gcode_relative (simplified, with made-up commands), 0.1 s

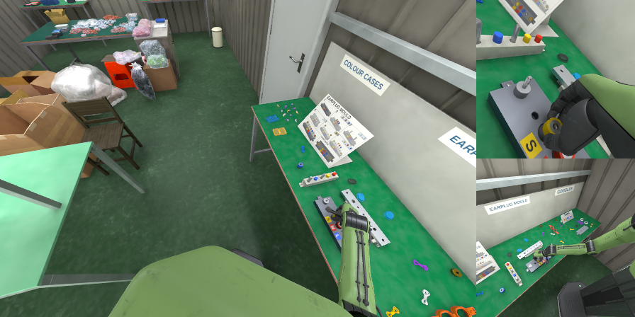R 500 -321 56, -1 1 -100, 90 -43 -1, 20, tips 15 30 124, 24 64 125, 6 66 125, -10 43 55. Base. Camera 117 28 832, 54 23 -81, 39 -92 0

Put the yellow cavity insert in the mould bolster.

G91 G1 X0.0 Y0.0 Z-1.5 A0.0 B0.0 C0.0 S5.3
